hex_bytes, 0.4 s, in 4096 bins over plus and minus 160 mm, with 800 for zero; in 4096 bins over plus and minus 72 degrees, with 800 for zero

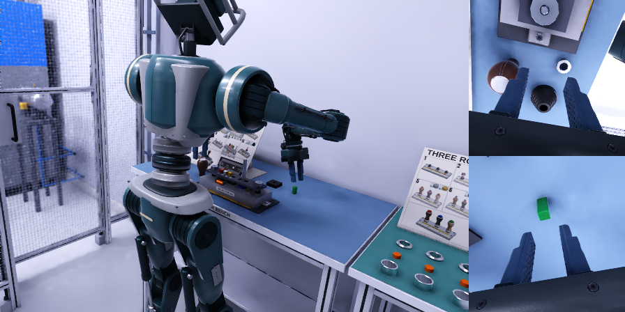R 292 470 1241, 18 95 -25, 83 -1 55, 30. L -109 422 1304, 1 100 -1, -64 -1 -77, 42. Base. Camera 540, 2 30 95, 100 -8 0

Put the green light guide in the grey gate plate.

8047FB802800800800BA938484884A80180D7F3573800800800
